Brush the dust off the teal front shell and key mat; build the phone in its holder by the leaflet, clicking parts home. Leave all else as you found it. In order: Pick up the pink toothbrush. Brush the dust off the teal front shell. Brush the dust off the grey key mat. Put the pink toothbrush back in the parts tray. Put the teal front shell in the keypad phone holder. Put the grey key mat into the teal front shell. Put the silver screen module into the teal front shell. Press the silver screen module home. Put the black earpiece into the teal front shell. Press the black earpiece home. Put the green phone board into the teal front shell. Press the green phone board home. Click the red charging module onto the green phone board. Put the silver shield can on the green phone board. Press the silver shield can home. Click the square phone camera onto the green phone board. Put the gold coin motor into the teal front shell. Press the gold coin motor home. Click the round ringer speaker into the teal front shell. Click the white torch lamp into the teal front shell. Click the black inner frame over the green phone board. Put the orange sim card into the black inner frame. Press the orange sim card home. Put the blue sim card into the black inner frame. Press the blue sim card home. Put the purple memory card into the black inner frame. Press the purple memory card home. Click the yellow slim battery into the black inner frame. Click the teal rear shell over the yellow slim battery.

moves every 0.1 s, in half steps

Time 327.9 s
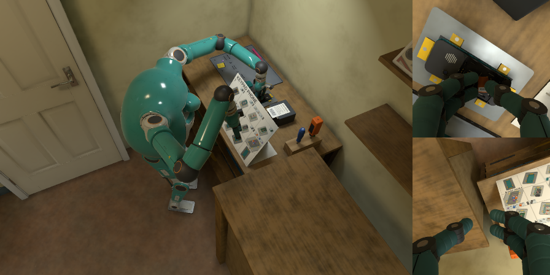C554 R522760439525597498488505599022t500480645i512519646m488519647e471744388 L567852573506600494444498417008t500513645i512488646m488489646e506788624

Lm500499500
Lt500497500i500504500m500503500
Lt500496500m500504500
Li500505500
Lt500496500i500505500m500504500
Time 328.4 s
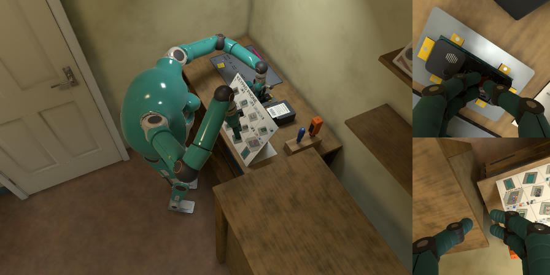C554 R522760439525597498488505599022t500480645i512519646m488519647e472744388 L567852573506600494444498417002t500511645i512492646m488491646e506788624

Lt500501500i500505500m500502500
Lt500497499i500501499m500502499
hold
hold
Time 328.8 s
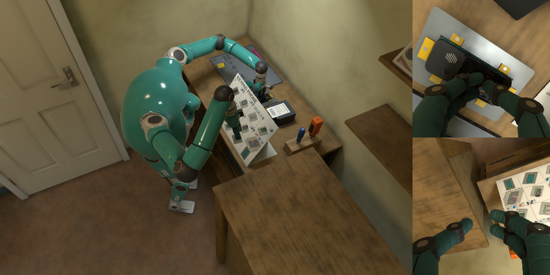C554 R522760439525597498488505599022t500480645i512519646m488519647e472744388 L567852573506600494444498417000t500510645i512494646m488491646e506788624

hold
L499500501
L499494501
L500486500
L501480499i500501500m500503499
